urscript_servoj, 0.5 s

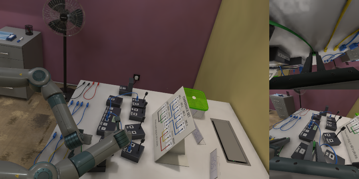R joints 70 11 -52 43 -86 63 -59, 861 11 101, 24 76 -60, 96 -29 0, 11. L joints 90 -3 -126 71 69 -98 -36, 710 118 17, 32 72 -61, -91 41 0, 15. Torso joints 571. Base. Camera 495 -856 949, 38 77 -51, 92 -36 15
servoj([1.2142, 0.1862, -0.9123, 0.7464, -1.4924, 1.0995, -1.0213]) # right
rq_move(233) # right
servoj([1.5708, -0.0538, -2.1913, 1.2404, 1.2114, -1.7101, -0.6205]) # left
rq_move(225) # left
set_torso([0.571])
set_base([0.000, 0.000, 0.0000])

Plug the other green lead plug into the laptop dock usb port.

servoj([1.2286, 0.2072, -0.9196, 0.8068, -1.4992, 1.1092, -0.9622]) # right
rq_move(255) # right
servoj([1.5854, -0.0466, -2.1832, 1.2616, 1.2189, -1.7204, -0.6190]) # left
rq_move(255) # left
set_base([0.000, 0.000, 0.0001])
